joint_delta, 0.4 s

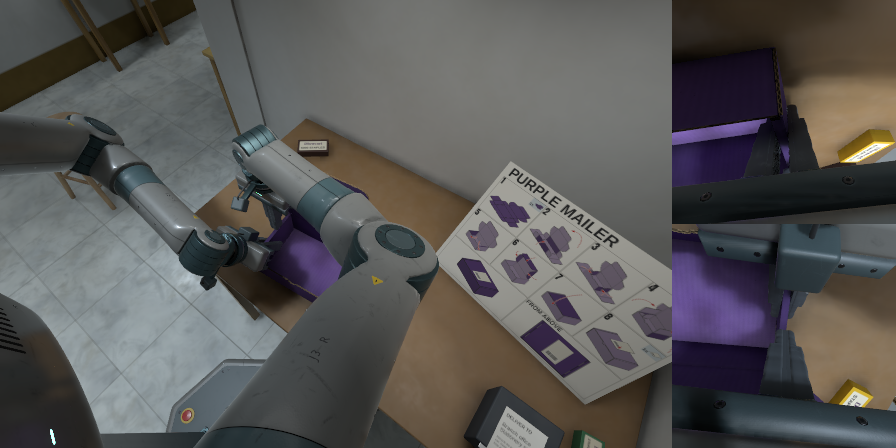R joints 62 -10 -95 76 64 -80 75, 472 213 895, -2 6 -100, -23 97 6, 0. L joints 32 40 -91 121 -3 -91 103, 445 205 832, 56 16 -81, -25 97 1, 9. Torso joints 895. Base. Camera 293 -214 1568, 35 40 -84, 72 -69 -3

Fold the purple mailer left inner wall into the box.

R500502500505499500502500 L498498498487500506500498 B500500500
